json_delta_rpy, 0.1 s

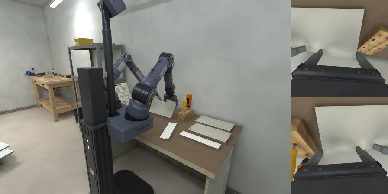R 637 -37 136, 54 24 -81, -15 97 19, 110. L 634 148 137, 55 -22 -81, 11 98 -19, 110. Base. Camera -558 -798 597, 71 65 -27, 68 -74 -1

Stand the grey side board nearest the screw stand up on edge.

{"right": {"position": {"x": -11.0, "y": 0.2, "z": 3.1}, "rotation": {"roll": 0.0, "pitch": -3.5, "yaw": 0.2}}, "left": {"position": {"x": -11.6, "y": -0.7, "z": 3.1}, "rotation": {"roll": 0.1, "pitch": -3.7, "yaw": -0.2}}}
